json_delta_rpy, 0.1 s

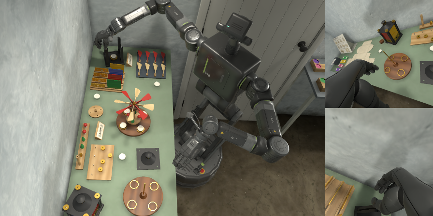R 310 -695 199, -1 -1 -100, 60 -80 1, 17, tips 16 31 124, 21 63 125, 4 63 125, -13 64 122, -28 66 109. L 484 203 287, 0 0 -100, -100 0 0, 96, tips 15 12 123, 21 -106 124, 4 -106 125, -13 -107 122, -28 -104 102. Base. Camera 1057 492 1521, -45 -37 -81, -73 67 10

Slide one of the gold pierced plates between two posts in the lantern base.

{"right": {"position": {"x": 2.8, "y": 3.2, "z": -0.1}, "rotation": {"roll": 0.0, "pitch": 0.1, "yaw": 4.0}}}
